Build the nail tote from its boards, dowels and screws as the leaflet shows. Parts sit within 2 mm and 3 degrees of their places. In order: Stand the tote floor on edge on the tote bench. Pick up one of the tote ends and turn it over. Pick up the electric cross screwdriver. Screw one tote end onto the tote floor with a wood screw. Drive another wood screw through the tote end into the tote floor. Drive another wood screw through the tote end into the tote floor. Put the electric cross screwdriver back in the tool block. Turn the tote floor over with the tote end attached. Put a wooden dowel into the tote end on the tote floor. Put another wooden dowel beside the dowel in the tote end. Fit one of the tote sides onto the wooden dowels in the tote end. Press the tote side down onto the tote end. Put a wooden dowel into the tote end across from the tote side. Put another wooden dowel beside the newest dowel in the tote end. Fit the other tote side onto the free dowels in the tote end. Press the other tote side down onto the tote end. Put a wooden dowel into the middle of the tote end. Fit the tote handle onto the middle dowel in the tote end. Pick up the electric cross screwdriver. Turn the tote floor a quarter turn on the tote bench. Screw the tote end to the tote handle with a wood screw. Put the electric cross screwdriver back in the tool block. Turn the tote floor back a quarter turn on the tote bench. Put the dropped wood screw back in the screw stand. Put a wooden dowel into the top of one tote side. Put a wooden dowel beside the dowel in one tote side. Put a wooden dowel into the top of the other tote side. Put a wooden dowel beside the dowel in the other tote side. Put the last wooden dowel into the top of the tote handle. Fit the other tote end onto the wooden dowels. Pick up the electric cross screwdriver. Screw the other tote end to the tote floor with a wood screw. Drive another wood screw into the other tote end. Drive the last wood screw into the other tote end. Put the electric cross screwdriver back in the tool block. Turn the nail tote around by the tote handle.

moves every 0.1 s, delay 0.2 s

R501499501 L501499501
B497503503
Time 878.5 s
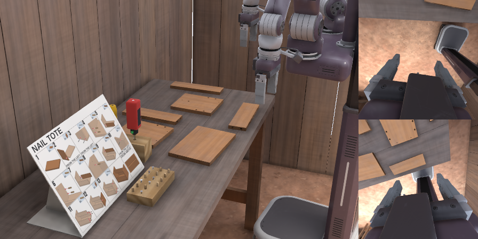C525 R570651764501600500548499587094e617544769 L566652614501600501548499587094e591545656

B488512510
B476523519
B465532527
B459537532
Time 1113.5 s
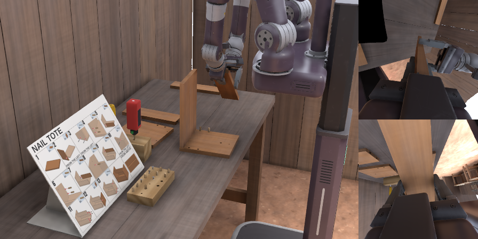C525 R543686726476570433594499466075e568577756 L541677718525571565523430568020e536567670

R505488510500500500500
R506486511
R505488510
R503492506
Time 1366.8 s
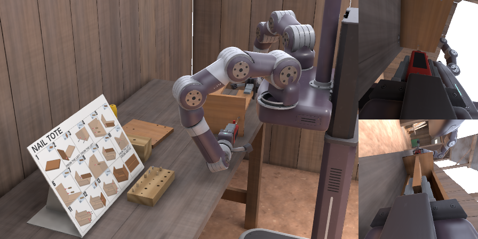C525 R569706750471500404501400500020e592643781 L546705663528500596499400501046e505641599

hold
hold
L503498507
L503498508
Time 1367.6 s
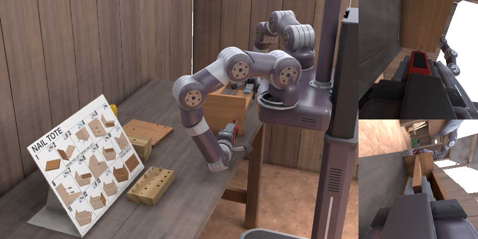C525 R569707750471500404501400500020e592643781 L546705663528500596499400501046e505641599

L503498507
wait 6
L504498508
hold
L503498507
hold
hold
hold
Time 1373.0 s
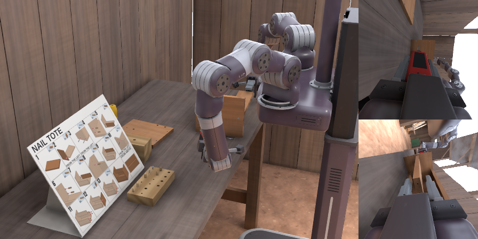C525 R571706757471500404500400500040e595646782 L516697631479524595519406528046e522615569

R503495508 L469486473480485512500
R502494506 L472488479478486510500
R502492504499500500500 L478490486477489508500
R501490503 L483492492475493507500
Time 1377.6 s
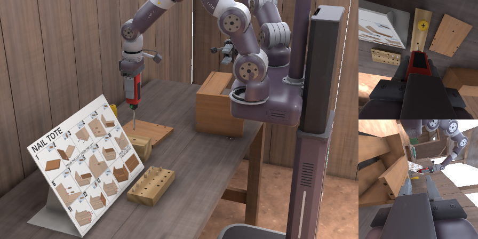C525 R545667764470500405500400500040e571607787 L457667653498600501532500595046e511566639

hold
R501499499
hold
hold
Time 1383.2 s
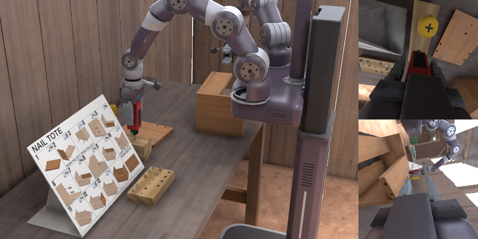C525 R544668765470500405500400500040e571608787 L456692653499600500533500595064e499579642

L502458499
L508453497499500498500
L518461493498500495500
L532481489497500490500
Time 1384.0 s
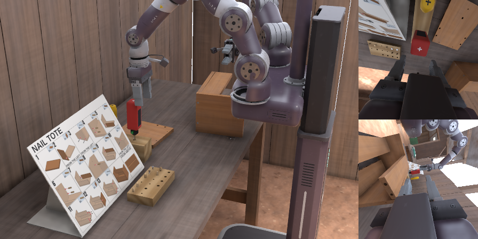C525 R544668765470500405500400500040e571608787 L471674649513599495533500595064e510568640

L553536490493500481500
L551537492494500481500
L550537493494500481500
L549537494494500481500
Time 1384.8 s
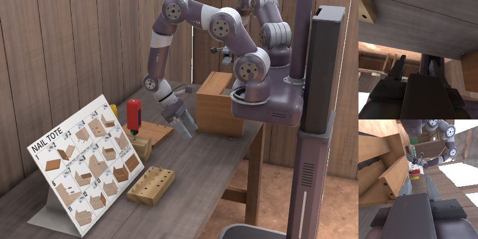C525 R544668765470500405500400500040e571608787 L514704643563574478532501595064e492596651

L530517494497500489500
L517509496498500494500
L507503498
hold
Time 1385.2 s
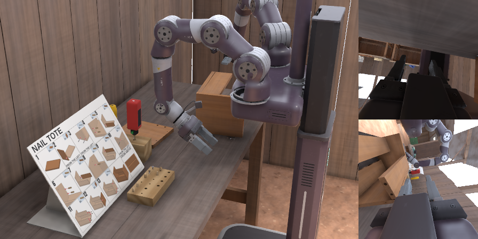C525 R544668765470500405500400500040e571608787 L529713641577558474532500595064e488611655

L500499499501499500500
hold
hold
R501497499 L500498499
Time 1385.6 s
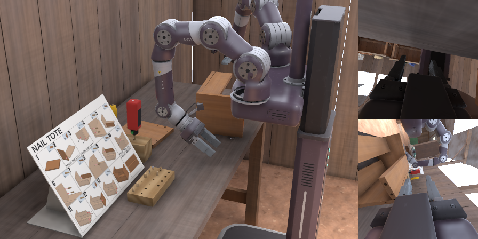C525 R544668765470500405500400500040e571608787 L530714641578557474531500595064e488611654

R501493499e500494500 L500494499e499494502
R501486499e500487500 L501487499e499488502
R500480498e499481500 L501480499e499481501
R500475498e500476500 L501475499e500476501
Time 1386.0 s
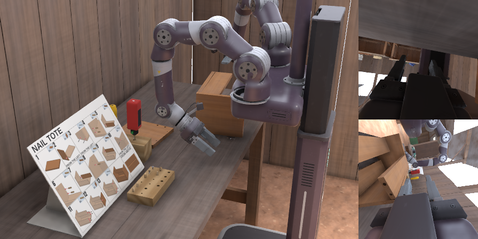C525 R544666765470500405500400500040e571605787 L530712641578558475531500595064e488608654

R501470498e500472499 L500471499e501471500
R501471499e500473499 L500472499e501473500
R501473499e500475500 L500474498e501475500
R500476499e499477500 L500477499e500478501
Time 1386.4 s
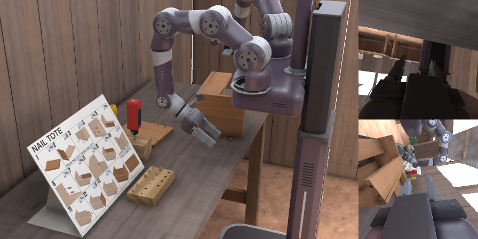C525 R544655765470500405500400500040e571594787 L530701641578558475531500595064e488597654

R500476499e500477500 L500476499e500477501
R500477498e500478500 L501477499e500478501
R501477498e500478500 L501478499e500478501
R501478498e500479500 L501478499e500479501
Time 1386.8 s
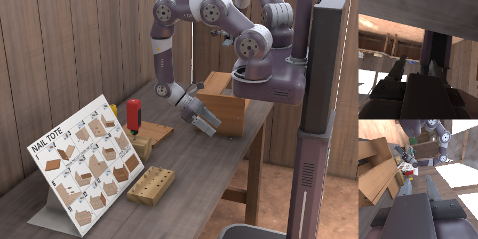C525 R544645765470500405500400500040e571584787 L530691641578558474531500595064e488587654

R501478499e500479500 L500478498e500479500
R501478499e500480500 L500479498e500480500
R501480499e500481501 L501481499e500482501
R500485498e499486502 L501486499e499487502
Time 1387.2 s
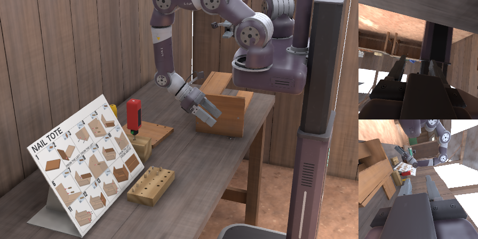C525 R544636765470500405500400500040e571575787 L530682641578558475531500595064e488578654

R500492499e499492502 L501492499e499493501
hold
R501499498
R501498498
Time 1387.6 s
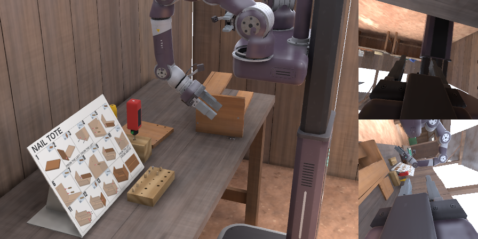C525 R544631765470500405500400500040e571571788 L530677641578557475531500595064e488575654

hold
hold
B500495500
B500485500
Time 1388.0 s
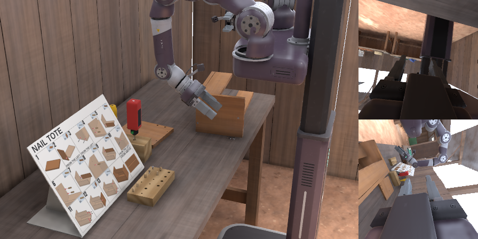C525 R544631765470500405500400500040e571571787 L530677641578558475531500595064e488574654

B500471500
L502499503 B500459501
B499449501
B499443501
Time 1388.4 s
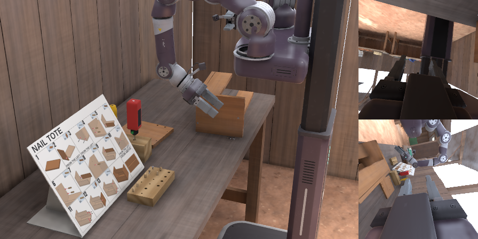C525 R547631773470501405500400499040e575571797 L534677649578557475531499595064e492574664

B500440500
B500442501
B499448501
B499456501
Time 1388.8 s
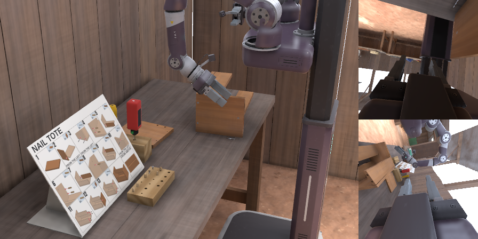C525 R557631798470500404500400500040e583571820 L543677674578558475531500595064e500575687

B500467500
B500480500
hold
hold
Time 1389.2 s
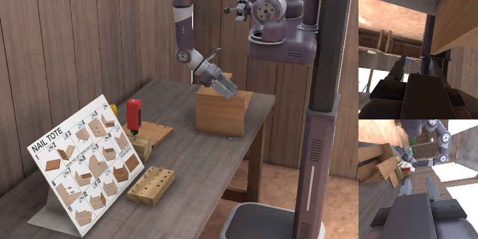C525 R562631812471500404500400500040e588571833 L549677687578558475531500595064e506575700

hold
hold
hold
hold
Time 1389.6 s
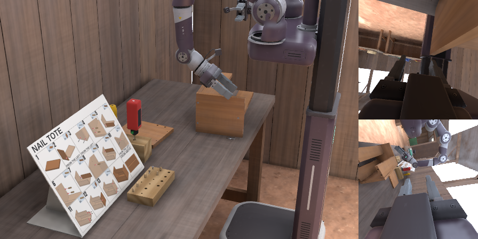C525 R562631810471501404500400500040e588571833 L548677686578558475531500595064e506575700

hold
hold
hold
R498504496500501497500 L501501495
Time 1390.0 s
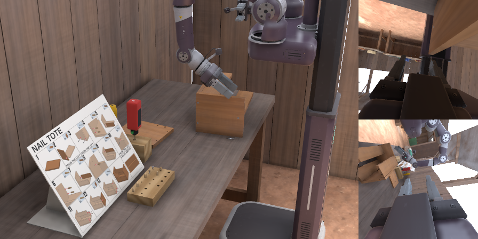C525 R562631811471500404500400500040e589571834 L549677687578558475531500595064e506575700

R496511494499501492500 L501502493
R492522489498502486500 L501503492
R488531484497503480503 L501504491
R486537481497504476500 L501505489
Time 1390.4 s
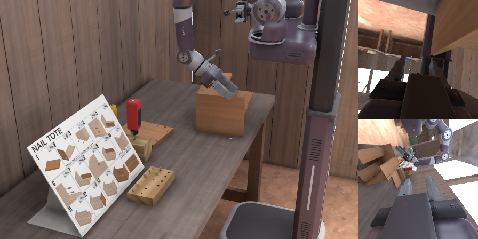C525 R560636809469502405489401501040e587574834 L549678685578557475531500595064e505575698

R485540480497505474500 L502505486
R484542479498505473500 L503506483
R484541480498505473500 L503508480
R485541480497505473500 L502509479
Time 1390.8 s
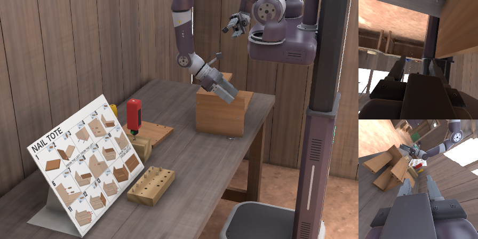C525 R554653801466510406454412508043e582582833 L549680680578557475530500595064e503578694

R485542480497505473500 L502509479
R485542480498505473500 L503509479
R485541480498505473503 L503509480
R485541480497505473500 L503508480
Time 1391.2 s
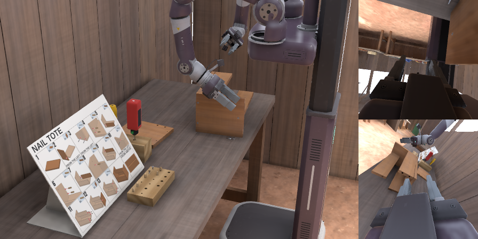C525 R547671793466519408424436515043e575593831 L550684671578557476530499595064e501582686

R486542480497505473500 L503508480
R486541480498505473500 L503508483
R485540480498505473500 L503506485
R486537479498505477500 L502504488
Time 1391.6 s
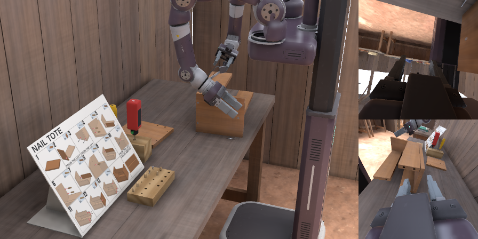C525 R541688784470528409407471522046e567604826 L552688664578557476530499595064e500586678

R488531478498504482500 L502503491
R491521481499503489500 L502503492
R495511487500501495500 L502503493
R498504493501501498500
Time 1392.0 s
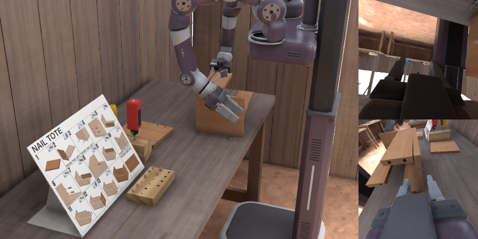C525 R536702775474533409404499527046e560615819 L552690660578558476530499595064e500587674

hold
hold
L501499499
hold
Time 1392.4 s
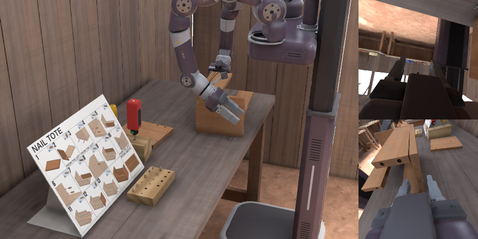C525 R535703773474534410404500528046e559615818 L552690659578558475531499595064e500588673

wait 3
L501500500
hold
L501500500
hold
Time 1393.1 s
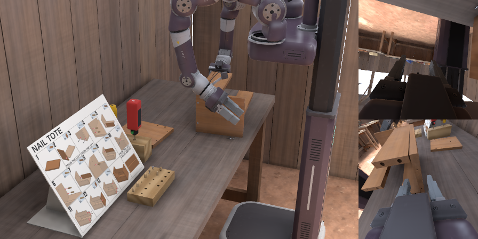C525 R535703773474534410404500528046e559615818 L553691659578558475531499595064e500588673

hold
R499502496 L501499500
R497504491500499500500
R494507484
R492509478
R492510474500500501500
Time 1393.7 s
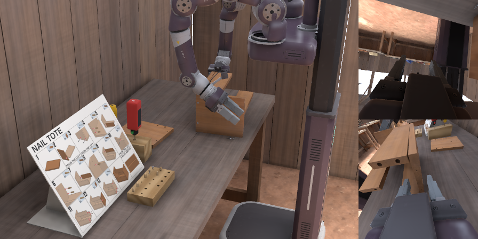C525 R534705770475534410404500527046e557617815 L553690659578558475531499595064e500588673

R493510475
R495507480
R497504486
R499502493
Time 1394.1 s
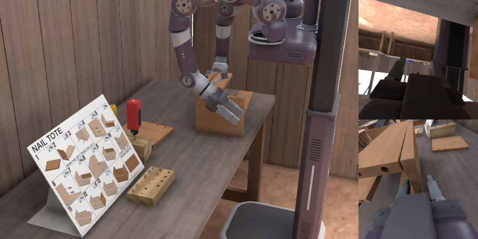C525 R531709760475534409404500527046e552621808 L553690659578558475531499595064e500588673

hold
hold
R501499500
R501499499500500500460
R501499499500500500460
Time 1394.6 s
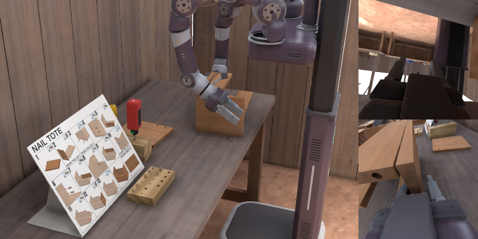C525 R530710758475534410404500527046e552621807 L553690659578558475531499595064e500588673

R501499500500500500469
hold
hold
hold
hold
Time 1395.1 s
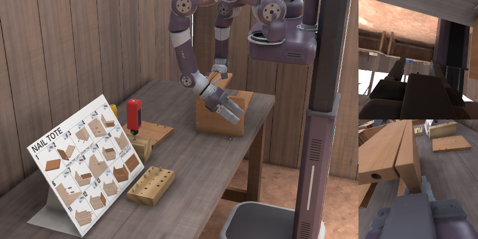C525 R530710758475534410404500527020e552621807 L553690659578558475531499595064e500588673

hold
R502499503
R504499508
R507499516
R509498522
R510498526
R511498526
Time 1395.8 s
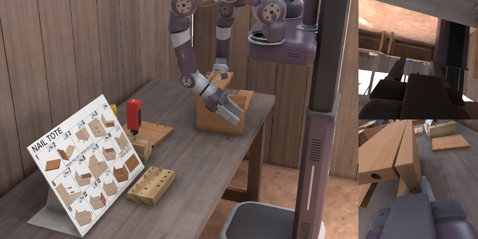C525 R532710763475534409404501527020e555622811 L552690659578558475531499595064e500588673

R511498525
R510498522
R508498517
R505498511
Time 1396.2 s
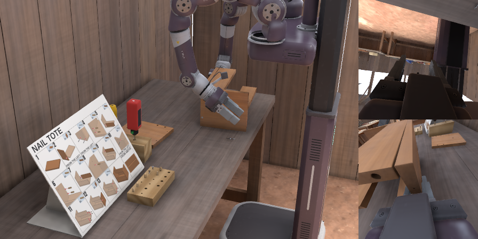C525 R536710774475534409404501527020e561622817 L553690659578558475531499595064e500588673

hold
R501498502
hold
hold
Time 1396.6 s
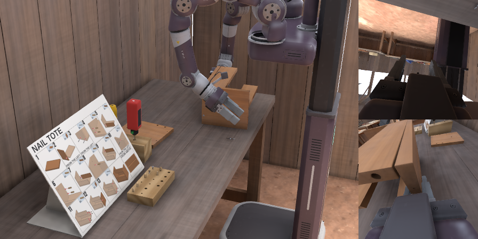C525 R537710777474534409404500527020e562623819 L553690659578558475531499595064e500588673

L501504505499500500496
L500510513499500500486
L498520525
L497528536501500500490
L496533543
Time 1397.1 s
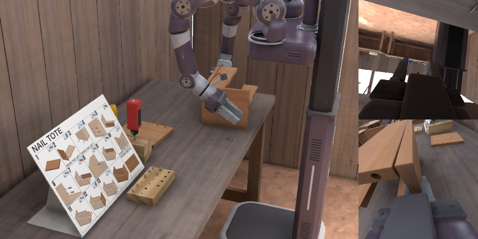C525 R537710777474534410404500527020e562623819 L552695664578557474531501595050e500593680

L496536546501500501496
L497536545
L497532541
L498524530
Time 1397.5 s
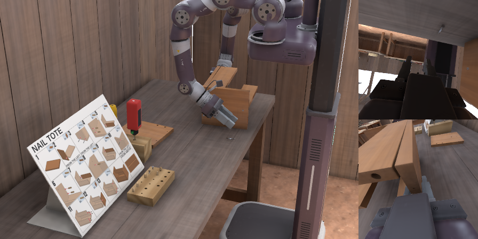C525 R537710777474534409404500527020e562623819 L550709682578557473532501595036e504607698

L499515519
L500507509
hold
hold
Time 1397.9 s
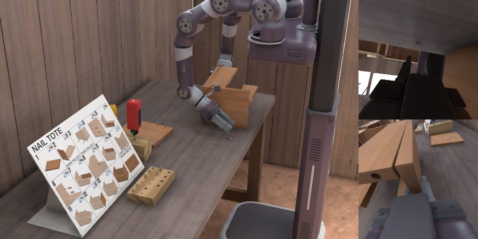C525 R537710777474534409404500527020e562622819 L549716692578557474532501595036e507614705

hold
hold
L501503497500497500495
L502507494500494500489
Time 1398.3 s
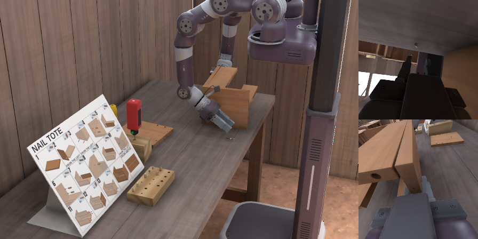C525 R537710777474534409404500527020e562623819 L549716692578558474531500595036e507614705

L503511491501491500500
L503512491501490500500
L503511494500493500500
L502509497
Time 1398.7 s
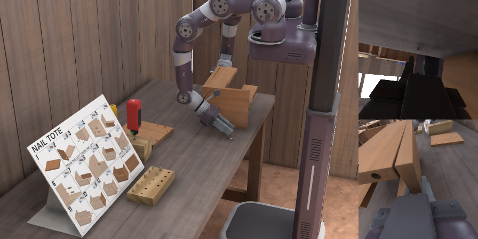C525 R537710777474534409404500527020e562623819 L550721689580557484520500598025e505618697

L500507499500499501500
L501506499
hold
hold
